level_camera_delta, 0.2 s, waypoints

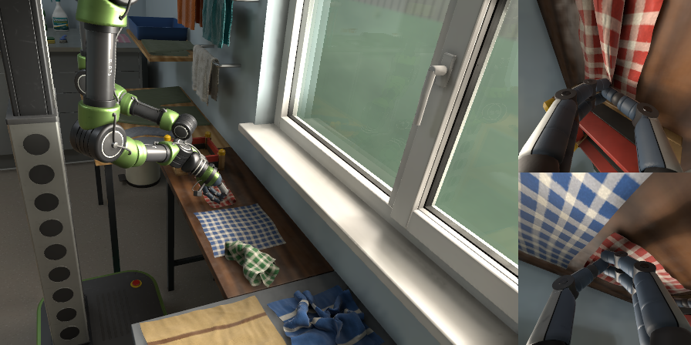R -60 791 1229, 36 88 30, -88 22 42, 0, tips 0 -3 144, 12 4 146, -12 4 146. L -140 789 1410, 53 75 39, -74 64 -21, 0, tips 0 5 143, 12 -1 145, -12 -3 147. Base. Camera 822, 5 48 88, 99 -10 0

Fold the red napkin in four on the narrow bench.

R500500500500500500521t500481502i500518501m500517501 L500500500500500500520t500518502i500481502m500483500 B500500500
